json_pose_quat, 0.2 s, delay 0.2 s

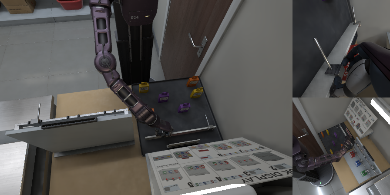R 632 22 930, 50 -2 -87, 4 100 0, 14, tips 14 21 91, 14 58 91, 5 37 62, -9 34 55, -18 33 50. Base. Camera 822 -143 1768, -44 13 -89, 21 98 4
{"arm": {"position": [0.632, 0.022, 0.930], "rotation": [0.260, 0.020, 0.966, -0.005], "gripper": 0.014, "thumb": [0.014, 0.021, 0.091], "index": [0.014, 0.058, 0.091], "middle": [0.005, 0.037, 0.062], "ring": [-0.009, 0.034, 0.055], "little": [-0.018, 0.033, 0.050]}, "base": [0.000, 0.000, 0.000]}

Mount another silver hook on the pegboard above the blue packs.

{"arm": {"position": [0.632, 0.021, 0.929], "rotation": [0.259, 0.020, 0.966, -0.006], "gripper": 0.000, "thumb": [0.015, 0.033, 0.086], "index": [0.016, 0.044, 0.085], "middle": [0.005, 0.037, 0.059], "ring": [-0.009, 0.034, 0.053], "little": [-0.017, 0.033, 0.048]}}
